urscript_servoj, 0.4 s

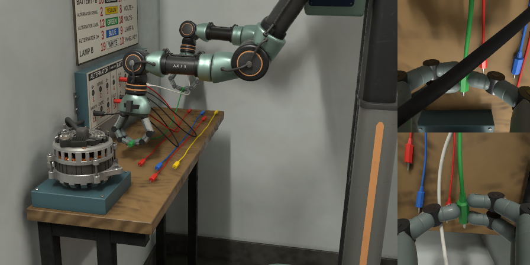R joints 26 20 65 35 -92 -19, 559 -334 93, 6 29 -96, 98 18 11, 6, tips 0 -12 129, 12 11 130, -12 11 130. L joints 25 -5 66 -12 -88 -6, 563 223 53, 5 12 -99, -99 14 -4, 7, tips 0 12 128, 12 -11 130, -12 -11 130. Torso joints 819. Base. Camera 101 1460 501, 20 -93 -30, -98 -22 1
servoj([0.4611, 0.3457, 1.1380, 0.6047, -1.6009, -0.3291]) # right
rq_move(242) # right
set_thumb([0.000, -0.012, 0.129]) # right
set_index([0.012, 0.011, 0.130]) # right
set_middle([-0.012, 0.011, 0.130]) # right
servoj([0.4359, -0.0898, 1.1511, -0.2049, -1.5352, -0.1035]) # left
rq_move(242) # left
set_thumb([0.000, 0.012, 0.128]) # left
set_index([0.012, -0.011, 0.130]) # left
set_middle([-0.012, -0.011, 0.130]) # left
set_torso([0.819])
set_base([0.000, 0.000, 0.0000])

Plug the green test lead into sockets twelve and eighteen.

servoj([0.4621, 0.3694, 1.4329, 0.6379, -1.8063, -0.4631]) # right
rq_move(255) # right
set_thumb([0.000, 0.004, 0.118]) # right
set_index([0.012, -0.002, 0.123]) # right
set_middle([-0.012, -0.003, 0.122]) # right
servoj([0.4328, -0.1176, 1.3146, -0.2007, -1.7056, -0.4308]) # left
rq_move(255) # left
set_thumb([0.000, -0.002, 0.118]) # left
set_index([0.012, 0.001, 0.122]) # left
set_middle([-0.012, 0.003, 0.122]) # left
set_base([0.000, 0.000, 0.0003])
